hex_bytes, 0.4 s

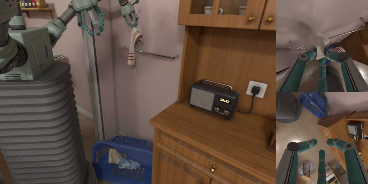R -171 79 757, 26 94 21, 96 -23 -16, 30, tips 0 -22 146, 20 11 146, -20 11 147. L -28 93 1307, 38 84 37, 84 -15 -52, 3, tips 0 11 147, 7 -5 147, -9 -4 147. Camera 1400, 0 43 90, 100 0 0

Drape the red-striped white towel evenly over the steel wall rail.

800800800800800800CAE80080080080080080080080080092382E929836816653E29800800800800800800800800800
